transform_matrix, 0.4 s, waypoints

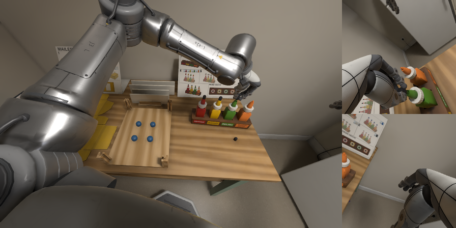R 538 -439 247, 0 0 -100, 100 0 0, 104, tips 9 -10 133, 25 112 135, 6 113 135, -11 113 131. L 621 -135 190, 17 9 -98, -43 90 1, 5, tips 17 -38 134, 27 -59 136, 6 -60 135, -11 -46 60. Base. Camera 129 23 533, 62 22 -75, 33 -94 0
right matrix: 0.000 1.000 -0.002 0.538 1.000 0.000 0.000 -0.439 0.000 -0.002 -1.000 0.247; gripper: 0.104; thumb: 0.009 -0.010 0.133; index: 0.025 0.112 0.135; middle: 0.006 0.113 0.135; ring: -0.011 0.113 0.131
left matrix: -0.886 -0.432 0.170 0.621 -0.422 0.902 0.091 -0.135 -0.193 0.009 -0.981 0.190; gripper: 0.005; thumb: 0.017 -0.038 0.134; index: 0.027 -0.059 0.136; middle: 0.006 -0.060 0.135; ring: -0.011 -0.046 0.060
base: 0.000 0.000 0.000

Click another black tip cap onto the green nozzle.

right middle: 0.007 0.113 0.135
left matrix: -0.886 -0.431 0.170 0.621 -0.422 0.902 0.091 -0.135 -0.192 0.009 -0.981 0.178; gripper: 0.000; thumb: 0.016 -0.049 0.131; index: 0.024 -0.050 0.133; middle: 0.006 -0.057 0.134
